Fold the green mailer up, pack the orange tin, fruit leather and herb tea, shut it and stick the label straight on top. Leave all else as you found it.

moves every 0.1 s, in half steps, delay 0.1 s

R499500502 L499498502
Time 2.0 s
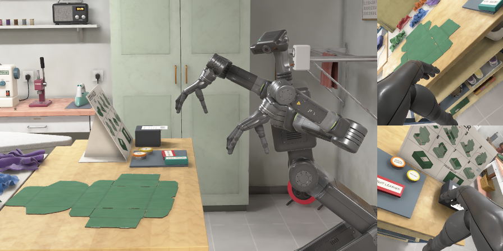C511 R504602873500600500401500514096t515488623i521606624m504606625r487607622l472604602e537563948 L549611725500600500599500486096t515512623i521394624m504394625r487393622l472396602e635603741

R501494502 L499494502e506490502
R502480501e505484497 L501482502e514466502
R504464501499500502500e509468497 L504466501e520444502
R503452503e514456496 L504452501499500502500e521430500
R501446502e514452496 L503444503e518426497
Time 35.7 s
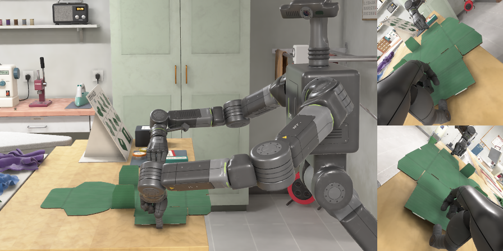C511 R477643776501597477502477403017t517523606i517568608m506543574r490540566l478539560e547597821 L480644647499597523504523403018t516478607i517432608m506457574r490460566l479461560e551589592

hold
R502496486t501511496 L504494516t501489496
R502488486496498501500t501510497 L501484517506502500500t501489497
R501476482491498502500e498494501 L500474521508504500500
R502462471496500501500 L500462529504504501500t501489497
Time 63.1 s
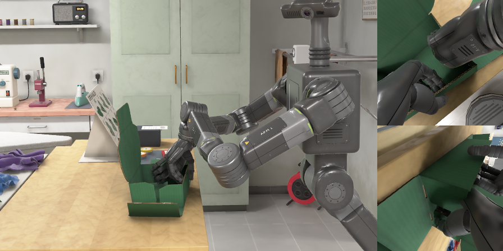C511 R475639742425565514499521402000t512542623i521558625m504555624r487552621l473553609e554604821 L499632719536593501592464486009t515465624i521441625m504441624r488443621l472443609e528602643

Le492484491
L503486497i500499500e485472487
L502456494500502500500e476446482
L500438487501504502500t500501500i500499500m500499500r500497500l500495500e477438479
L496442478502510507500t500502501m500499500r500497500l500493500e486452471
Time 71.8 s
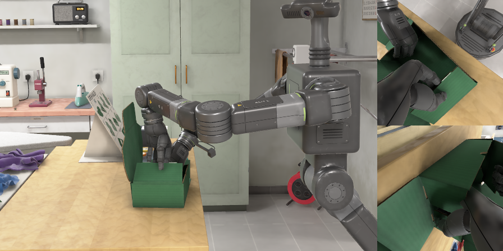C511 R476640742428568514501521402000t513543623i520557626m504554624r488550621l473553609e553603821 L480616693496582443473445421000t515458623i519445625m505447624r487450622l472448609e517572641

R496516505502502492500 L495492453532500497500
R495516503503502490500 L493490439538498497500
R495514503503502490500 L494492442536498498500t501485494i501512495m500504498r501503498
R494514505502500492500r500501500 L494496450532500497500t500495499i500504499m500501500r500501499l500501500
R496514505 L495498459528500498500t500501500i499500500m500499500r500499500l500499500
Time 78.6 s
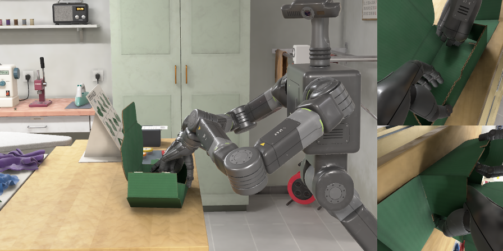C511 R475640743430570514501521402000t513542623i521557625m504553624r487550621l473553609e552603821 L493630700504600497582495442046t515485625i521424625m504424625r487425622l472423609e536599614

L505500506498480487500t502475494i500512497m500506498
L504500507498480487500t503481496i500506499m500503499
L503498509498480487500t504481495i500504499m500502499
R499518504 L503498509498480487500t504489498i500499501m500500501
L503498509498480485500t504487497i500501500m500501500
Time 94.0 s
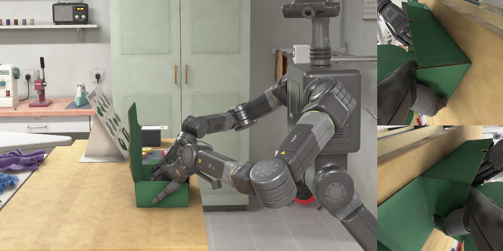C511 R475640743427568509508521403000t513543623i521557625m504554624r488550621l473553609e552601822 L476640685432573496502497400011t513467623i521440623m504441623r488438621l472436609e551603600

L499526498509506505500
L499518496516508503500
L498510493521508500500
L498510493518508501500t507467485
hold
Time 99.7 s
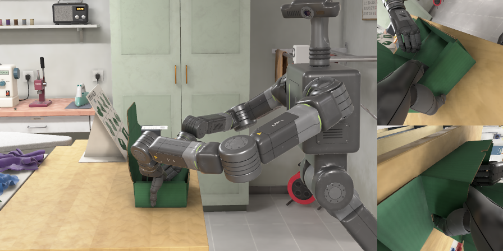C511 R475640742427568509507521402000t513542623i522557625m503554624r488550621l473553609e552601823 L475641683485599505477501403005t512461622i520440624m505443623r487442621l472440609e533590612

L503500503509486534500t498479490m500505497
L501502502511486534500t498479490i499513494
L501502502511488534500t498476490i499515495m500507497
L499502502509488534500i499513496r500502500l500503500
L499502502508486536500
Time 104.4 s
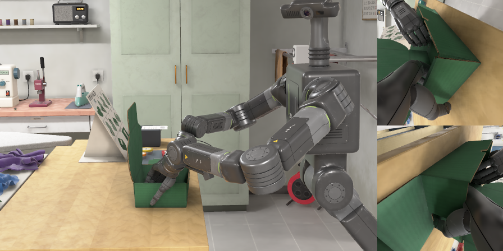C511 R475640743428569509508521403001t514540623i521558625m504554624r488551621l473555609e552600823 L475638684450587502498501400041t515481625i521425625m504425625r488425622l473423610e545594599

R499488502501502496500t500498500i501503500m500503500r500503500l500503500 L503496505486500462500t500502500i500498500m500498500r500498500l500498500
R500464500502506486500t500490500i500508500m500509500r500508500l500508500 L503498503486500462500m500499500
R500442500502508473500t501494500i500503500m500503500l499506500 L503500503488498463500t500502500m500499500
R503432503502506465500t501491501i499505500m500507501r500509500l500508500 L501504502490498470500
R506436508501504463500t501496501i499501500m500503501r500508501l499506500 L502508501492498479500
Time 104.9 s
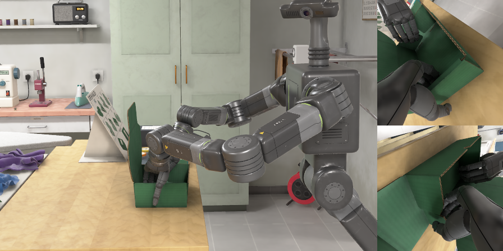C511 R475632743438577513507522403014t514533624i522564626m504561624r488558621l473561609e548597821 L476639685482598491497490400045t515483625i521423625m504423625r488423622l473421610e535589609

R509442511498502464500t500494501i500502500m500506501r499508501l500507500 L502514501495500488500e489496516
R510450515494500465500t500498500m500502500r499504501l500503500 L502518501
R511464526487496467500t500497500i500501500m500503500r500503500l500503500
R510476536481496472500 L504516495i500497501
R509488547476496476500r500501500 Li500496501
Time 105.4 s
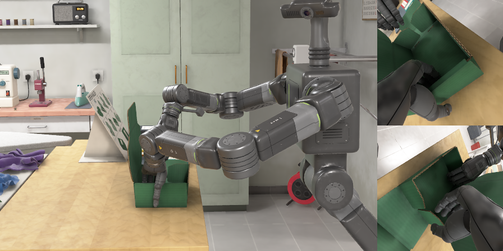C511 R478620748465593507513513402023t515528624i521566626m504566625r488567622l473569609e541589820 L476640686489599489497489401044t515484625i521426624m504423625r488423622l473421610e532588613

R510496551471494479500i500501500r500501500 Li500495501
R509500553469494478500
R509500553471494479500 Li501494502
R509500553471494479500 Li501493502
R509500553470494481500t500499500
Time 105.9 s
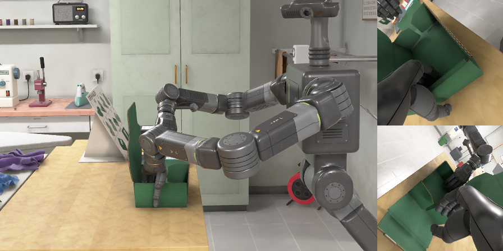C511 R481620761484597481518484403025t515527624i521567626m504567625r488568622l473570609e548590825 L476640686489599490497489401044t515484625i521426625m504423625r488423622l473421610e532588613

R508504557470496481500 Li501492501
R509508561474496482500 Li501492501
R507520573484496489500e510500507 Li501491501
R506526579493498496500e510496509
R504520556e506496508 Li500490501
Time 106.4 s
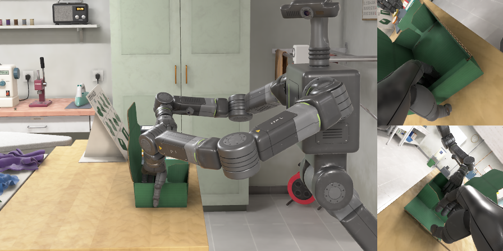C511 R484622777498592460518461410026t515526624i521567626m504567625r488568622l473570609e551592827 L476640686489599490497490401044t515484625i521425625m504423625r488423622l473421610e532588613

R503508520
R500500500 Li500489501
hold
Li501489501
Li501488501
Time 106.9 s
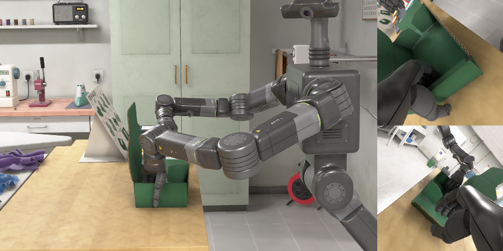C511 R484624782498592460518461410026t515526624i521567626m504567625r488568622l473570609e552592828 L476640685489599490497489401045t515484625i521425625m504423625r488423622l473421610e532588613

Li501488500
R499498498
Li501488500
Li501488501
Li501488501
hold
Li501487501
R498508491t500501500i500499500r500499500
R497526476
R496540465498498499500t501503500i500498500m501499500r500498500l500499500
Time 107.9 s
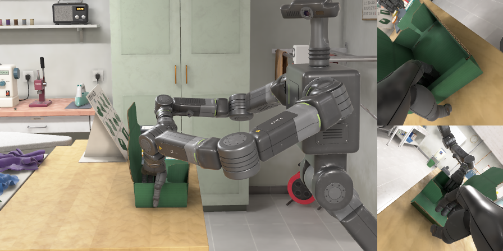C511 R484625781498592460518461410026t515526624i521567626m504567625r488568622l473570609e552592827 L476640685489599490497489401045t515484625i521424625m504423625r488423622l473421610e532588612

R495544461t501507498i500496499m501498499r500499500
R494534471498498499500t500501500i500499500m500499500 Li500487501
R498516485l500499500
R499502496
Ri500501500
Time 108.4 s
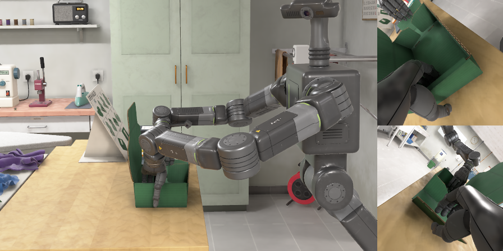C511 R483634774500591459519460411021t515529624i521565625m504566625r488566622l473569609e550597823 L476640685489599490497489401045t515484625i521423625m504423625r488423622l473421610e532588612

Rt500505500i500495500m500495500r500495500l500495500
R500498500t500505500
Rt500505500i500495500m500495500r500495500 Li501486501
Rt500504500i500494500m500495500r500495500l500496500
Rt500504500i500495500m500495500r500495500l500496500
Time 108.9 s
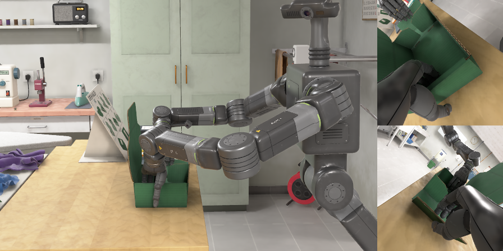C511 R483634774500591459519460411012t515533624i521560626m504561625r488561622l473564609e550597823 L476640685489599490497489401045t515484625i521423625m504423625r488423622l473421610e532588612

Rt500504500i500494500m500495500r500495500l500496500
Rt500505500i500494500m500495500r500495500l500496500
Rt500505500m500495500r500495500l500496500
Rt500502499i500497499m500499500r500494500l500495500
Rt501511496i499493497m500499499r500494500l500493500
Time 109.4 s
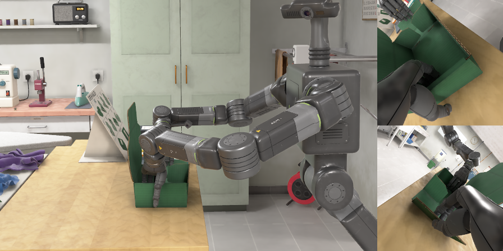C511 R483633774499591459519460411002t515537625i521555627m504553625r488553622l473557609e550597823 L476640685489599490497489401045t515484625i521423626m504423625r488423622l473421610e532588612

Rt502520492i499488495m501497498
Rt503526489i499484493m501495497l500496500
R500494494508500500500t502524489
R499484481525500501500i498482493m500495498l500498500 Li501486500
R500478471537500501500t501524489m500496498
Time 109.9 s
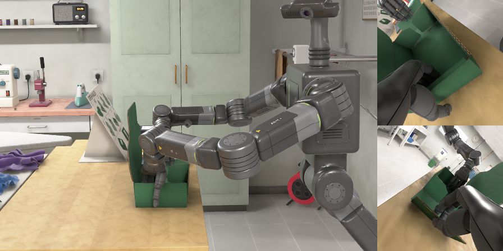C511 R483633773499593462519463409000t517540624i524554626m505552624r488548622l473550609e550597823 L476640685489599490497489401045t515484625i521423626m504423625r488423622l473421610e532588612

R501474467540500499500i494482492r500499500
R501472463540498497500m500499499 Li500486500
R500468456540498497500
R500462452540500499500e457464477
R499460448538500499500m500497499r501497498e451462469
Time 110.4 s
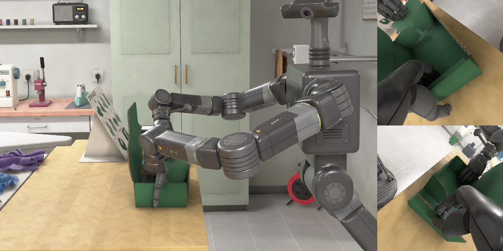C511 R483626765500600498519497402000t518540624i524554626m504551624r488548622l473549609e543590822 L476640685489599490497489401046t515484625i521423625m504423625r488423622l473421610e532588612

R498462445538498499500
R499468441538498499500
R499470439537500501500
R500476437535500500500t499522490i496481491
R498482435534500500500
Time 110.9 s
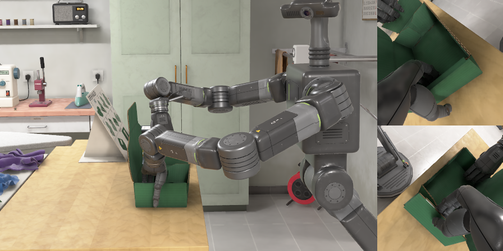C511 R482618751500595531519531407000t517541624i523554626m504551624r488548622l473549609e530581810 L476640685489599490497489401046t515484625i521422625m504423625r488423622l473421610e532588612

R499488433532500499500
R498494435527500500500
R498500435523500499500 Li501487501
R498504449517500499500i499482492r501495497l501499500
R499504475
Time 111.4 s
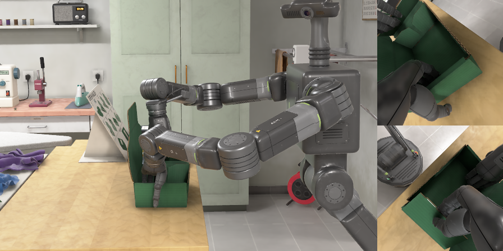C511 R482615735501584555519554418000t516541623i521554626m504552624r488549622l472550609e519576791 L476640685489599490497490401046t515484625i521422625m504423625r488423622l473421610e532588612

hold
R499500504t500521491i503483493l501498499 Li500488500
L503518503i500489500
R500500506496500501500
R499496525483500501500
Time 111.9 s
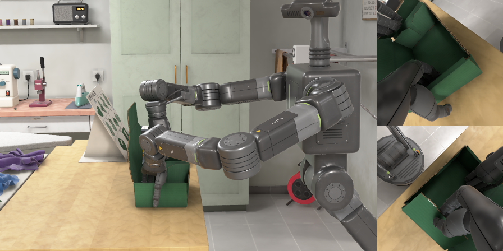C511 R482616734501582557520555419000t516541623i516553626m504552624r488549622l472549609e518575786 L476640685489599490497490401046t515484625i521422626m504423625r488423622l473421610e532588612

R501492546468500501500
R501492561462502501500
R501494561462502501500t499516493i503486494r500497498 Li501489500
R500496550466500502500t500505498i501496498m500499499r500499499l501500500e538514568
R500498542470500502500t500499500i499500500m500501500r500501500l500501500 Li501489501
